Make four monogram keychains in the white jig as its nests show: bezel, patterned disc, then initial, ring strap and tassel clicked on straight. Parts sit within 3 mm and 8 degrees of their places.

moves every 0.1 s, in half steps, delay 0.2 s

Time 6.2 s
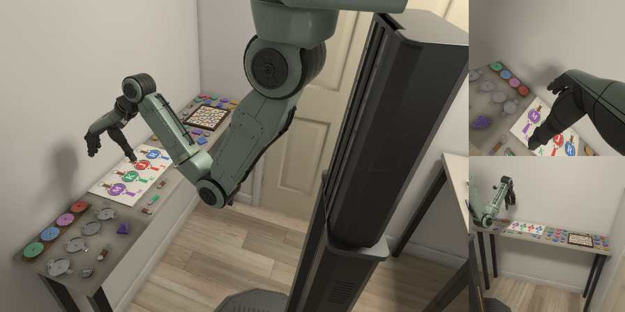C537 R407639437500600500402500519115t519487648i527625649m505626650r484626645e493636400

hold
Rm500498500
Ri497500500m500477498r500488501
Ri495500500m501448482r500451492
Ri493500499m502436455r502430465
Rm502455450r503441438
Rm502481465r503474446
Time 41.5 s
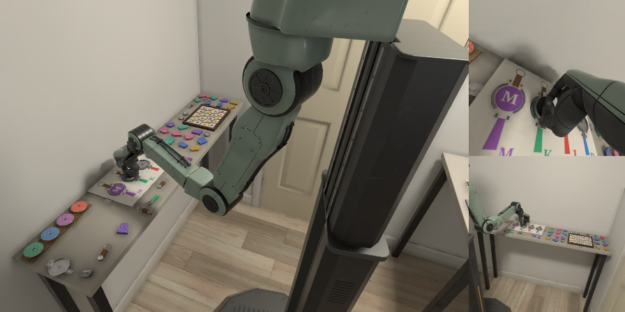C537 R403689472504600508421498561000t523546629i525564631m508554576r486552567e495645401

Rm500500503
hold
hold
R500504500499490498500
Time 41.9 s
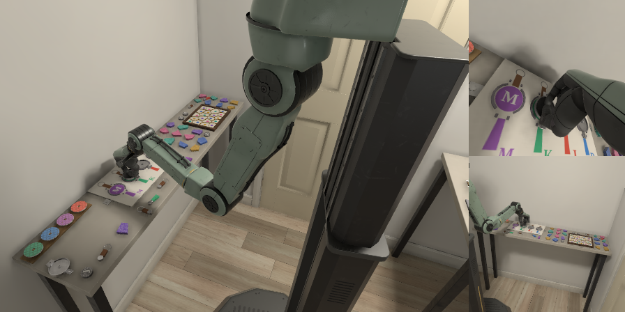C537 R402689472504600508421498561000t523546629i525564631m508553580r486551571e495645401

R500508500497480497500
R497506499497486499500
R498502496
R498500495r500500501
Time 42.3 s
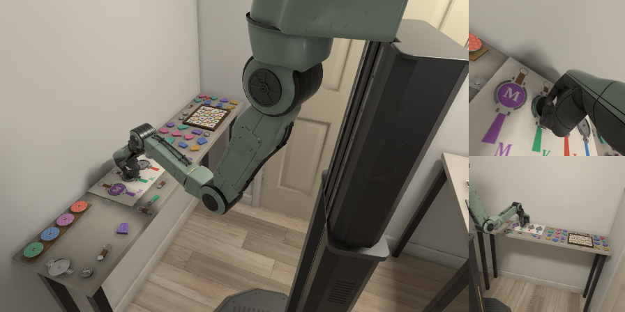C537 R402690472504600507416500554000t523546629i525564631m508553580r486551571e495645402

R498500495
R498500495498500501500
hold
R499502498495500502500t501504499i501496498m500500499r500500499
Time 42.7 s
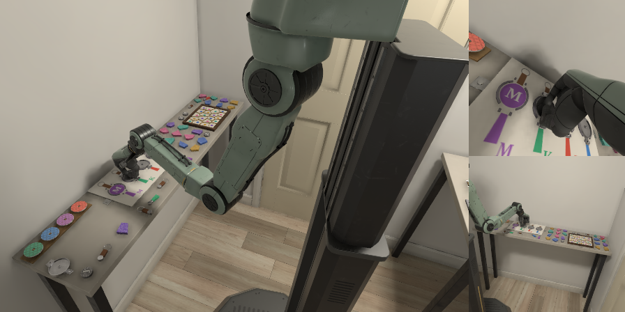C537 R402691471504600507416500554000t522546629i525564631m508553580r486551572e495645402

R500502500491500504500t501504498i501495497m500500498r500500498
R501502502490500502500t501505498m500500497r500501497
R501502502494500501500t501503498i500497498m500500498r500500499
R501502502496500502500t500501499i500499499m500500501r500500501
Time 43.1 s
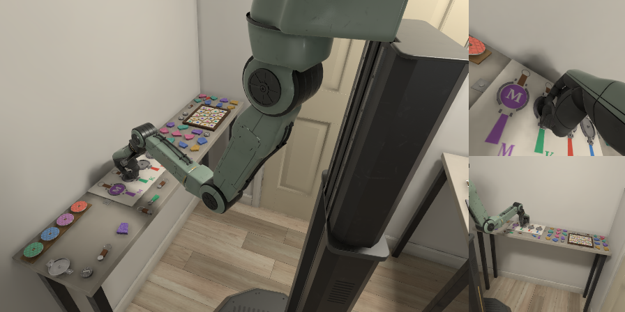C537 R402691471502600502416501554000t522546629i525564631m508553579r486551570e495645403

Rt500499500i500501500m500500502
hold
R502500499t500499500i500501500
Rt500496500i499505500m500499504r500499504
Rt500494500i499507500m500499506r500499506
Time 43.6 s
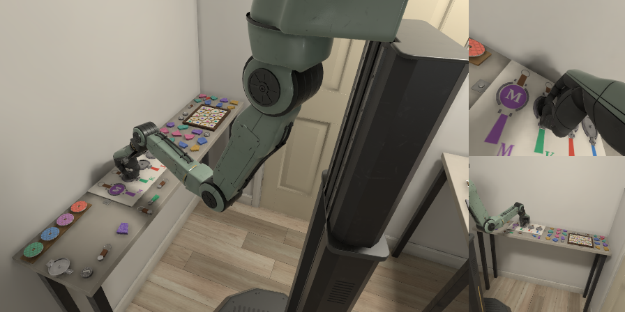C537 R402691471501600499416501554000t522545629i525565631m508553579r486551570e494644404

Rt500496500m500500507r500499506
Rt500499500m499500505r500499505
Rr500499503
Ri500501500m500500502r500499502
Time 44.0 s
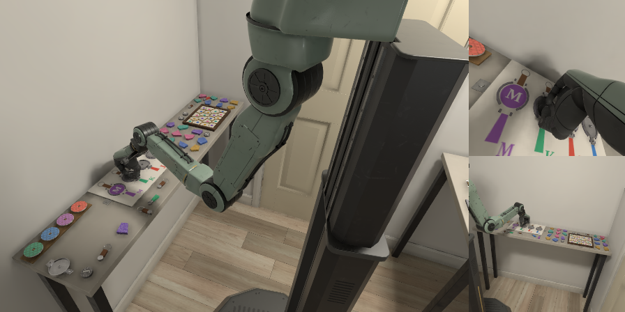C537 R402691471501600499416502554002t522540629i524571631m508552585r486550576e495644404

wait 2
Rm500500501
hold
R500498500
R500488500
R498476496t500499500i499501500
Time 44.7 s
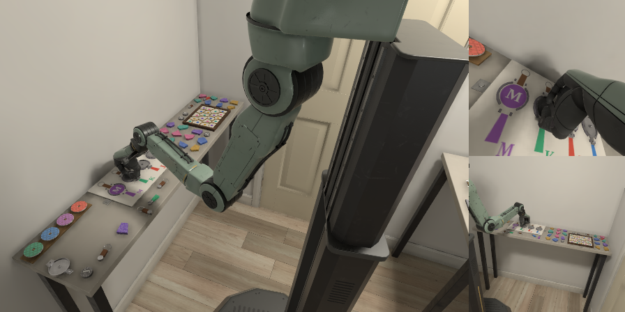C537 R402691471501600499416501554002t522541629i524572631m508552590r486548579e495644404

R495464478
R491460454i500501500
R485474426500502500500
R480492406
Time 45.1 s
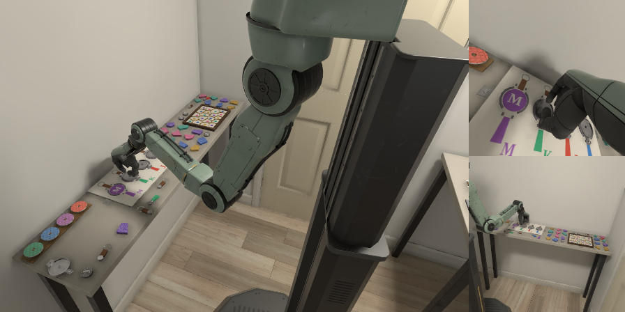C537 R401685467501600499416501554004t522540629i524573631m508552590r486548579e494644403

R478504396500502500500
R478504396500502500500
R479504398
R479504398500502500500
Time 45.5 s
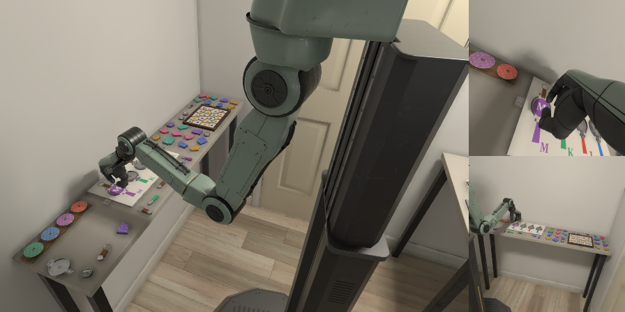C537 R397684447501600500417501555004t522540629i524574631m508552590r486548579e497647395

R478504396
R478504396498502501500
R479502398
R479502398498502501500
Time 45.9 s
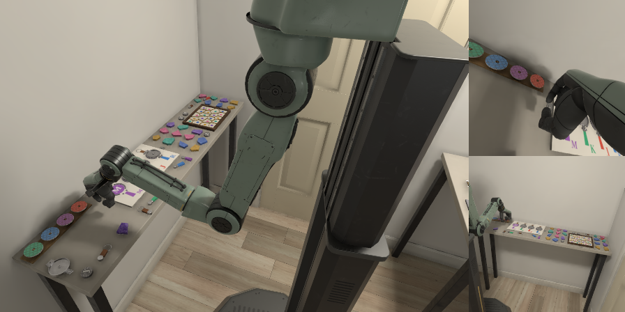C537 R393684424501600501418500557004t522540629i524574631m508552590r486548579e499648387

R479504398
R478504396500502500500
R478502396
R478502400
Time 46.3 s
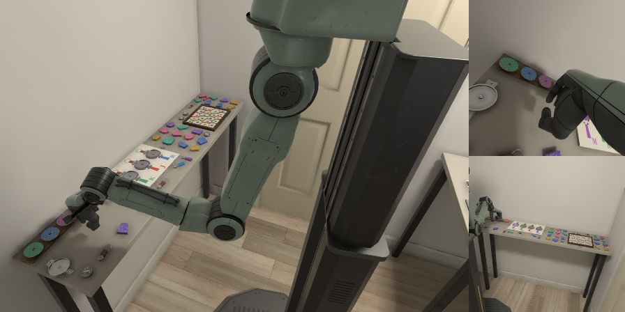C537 R388685401500600500419500558004t522540629i524574631m508552590r486548579e499649382

R482504410498502501500
R484502424
R488500444
R494502466
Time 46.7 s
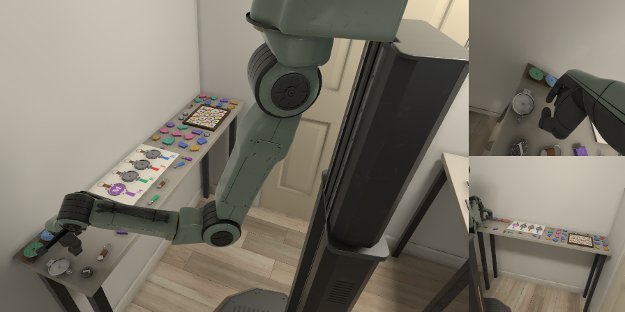C537 R384686380500600501420500559004t522540629i524574631m508552590r486548579e495647377

R497500484
R498500496
hold
hold
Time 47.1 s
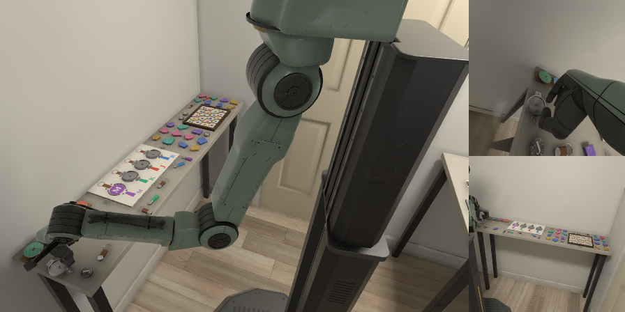C537 R383686374500600500420500559004t522540629i524574631m508552590r486548579e493647374

hold
R495506498
R489512496
R484522494
R482530493
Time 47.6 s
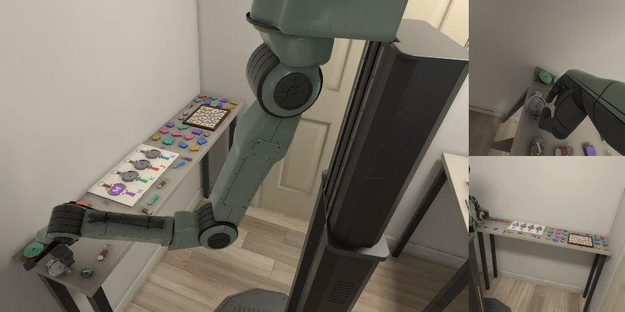C537 R382686374500600500419500559004t522540629i524574631m508552590r486548579e492646374

R487528495
R495520498
R500510500
hold
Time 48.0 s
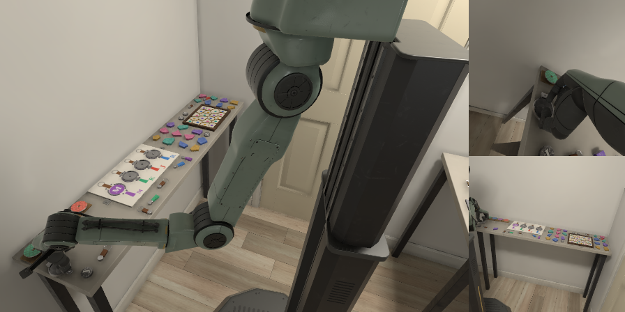C537 R379692372500600500419500559004t522540629i524574631m508552590r486548579e490646373

hold
Rt500502500i500498500
Rt500505500i500495500
hold
R500500500t500504500i500495500
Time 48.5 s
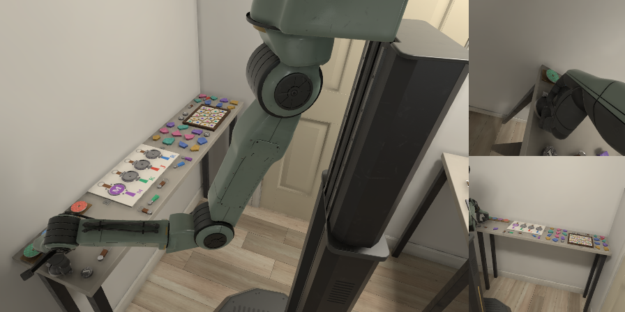C537 R379693372500600500419500559003t522540629i524573631m508552590r486548579e490646374

Rt500503500i500495500
Rt500503500i500495500
Rt500504500i500495500
Rt500500499i500499499
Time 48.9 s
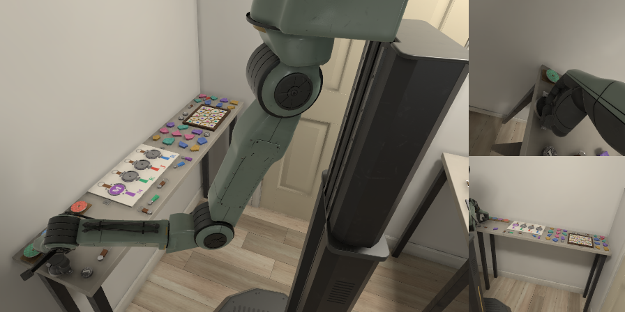C537 R379693372500600500419500559000t522545629i524568631m508552590r486548579e490646374

Rt501502498i501497498m500500499r500500499
Rt501504496i501495496m500500496r500500497
Rt501505497i501494497r500500496
Rt501506497m500500496
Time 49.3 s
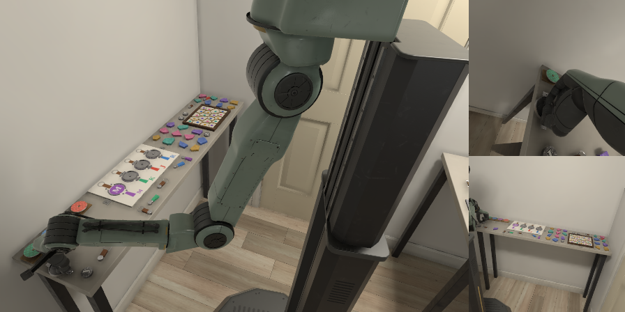C537 R379693372500600500419500559000t522546629i525565631m508552589r486548579e490646374

Rm500500496r500500497
R500498500m500500496r500500497
R500488500m500500496r500500497
R501474502m500500496r500501497
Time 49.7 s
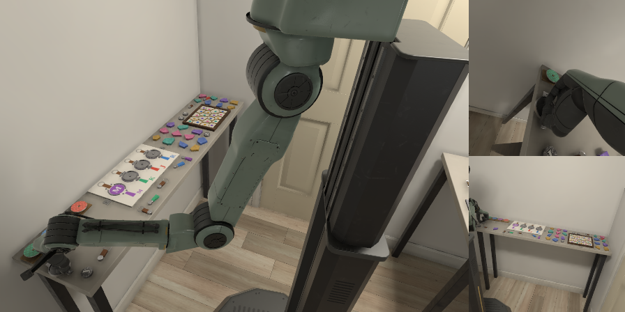C537 R379693372500600500419500559000t522546629i525564631m508553584r486548575e490646374

R502456514
R506448534m500500497r500501497
R514464566502500499500
R521486591504500498500m500501497r500501497
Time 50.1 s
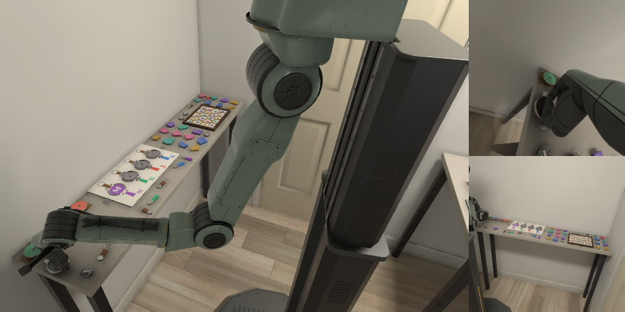C537 R379688373500600500419500559000t522546629i525564631m508553579r486549571e490646374

R521498602504502498500
R522502604504502498500
R522502604504500498500r500502499
R521502602504500498500
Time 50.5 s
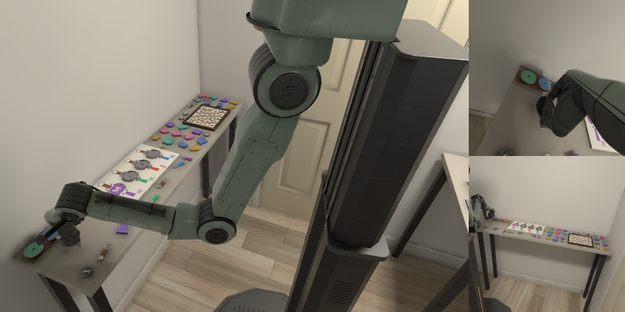C537 R383683391501600502420499560000t522546629i525564631m508554576r486550568e493647379

R523502601
R523502601504500498500
R521502602
R521500602504502500500
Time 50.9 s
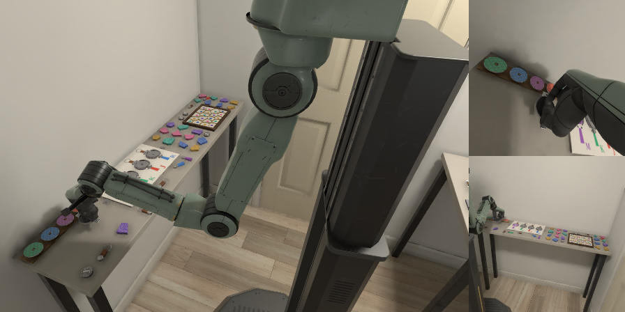C537 R387684414502600503420499560000t522546629i525564631m508554576r486552567e496648384

R523500601506502499500
R522504600
R520510590504500498500
R514514572
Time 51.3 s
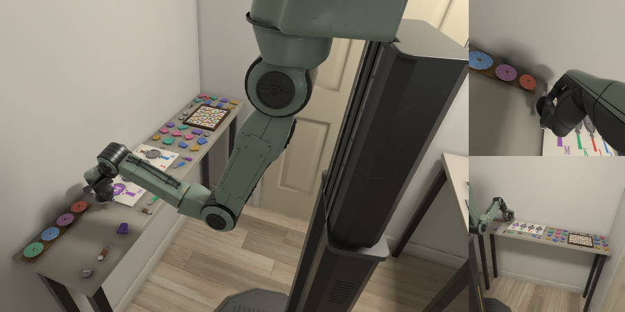C537 R392684437502600506420498560000t522546629i525564631m508554576r486552567e496647390

R508520542
R505524515
R501516502
hold
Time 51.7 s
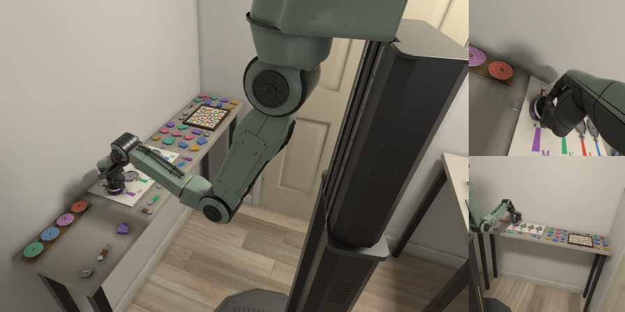C537 R395687453503600507420498560000t522546629i525564631m508554576r486552567e495646395

R499500498
hold
hold
hold
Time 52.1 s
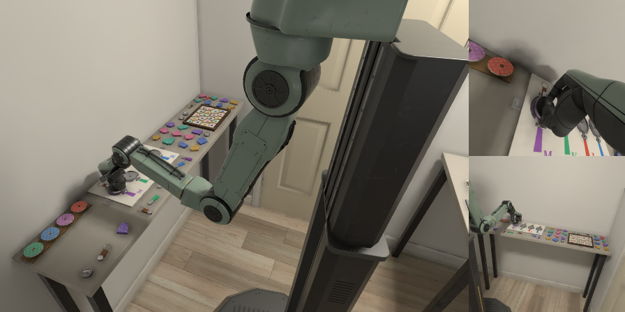C537 R395689453503600507420498560000t522546629i525564631m508554576r486552567e495646394

R500504500501498502500
R500508500501496502500
R499506498
R498502496
R498502495
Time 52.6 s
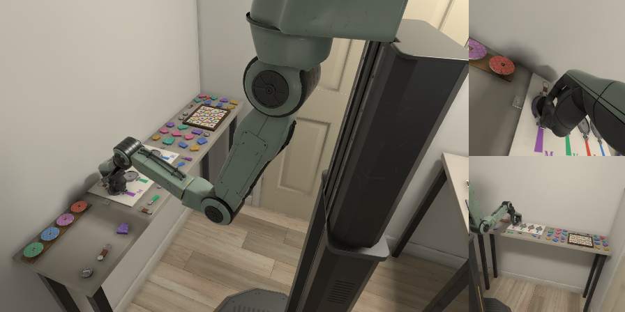C537 R395690453502600508419497558000t522546629i525564631m508554576r486552567e496647394

R498500495
R498500496
R498500496498500501500
R498502496495500502500
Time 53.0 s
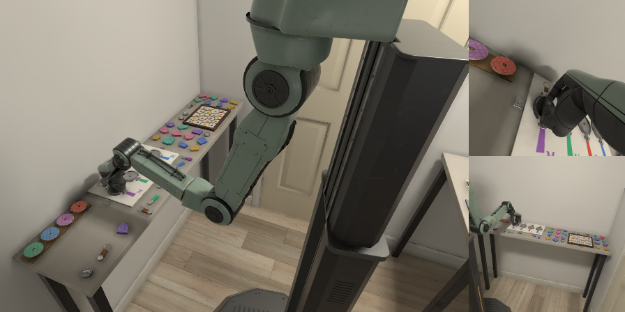C537 R395691452502600508419497558000t522546629i525564631m508554576r486552567e496647394

R499502498491500504500
R500504500491500504500
R500504500493500503500t501504498i501495497
Rt500502499i500498499
